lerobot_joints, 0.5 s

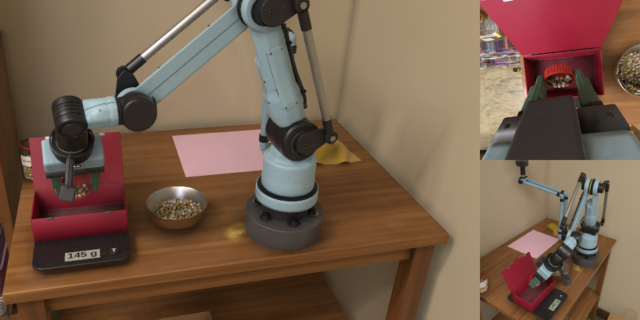R joints -8 20 127 -31 92 93, 392 -57 932, 4 -52 -86, -100 -8 0, 53. Camera 335 819 1450, -24 -84 -48, -97 25 5
{"j1.pos": -8.0, "j2.pos": 20.2, "j3.pos": 126.7, "j4.pos": -31.1, "j5.pos": 91.7, "j6.pos": 93.2, "grip.pos": 56}

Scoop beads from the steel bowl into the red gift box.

{"j1.pos": -19.9, "j2.pos": 37.1, "j3.pos": 142.8, "j4.pos": -62.3, "j5.pos": 104.1, "j6.pos": 97.5, "grip.pos": 46}
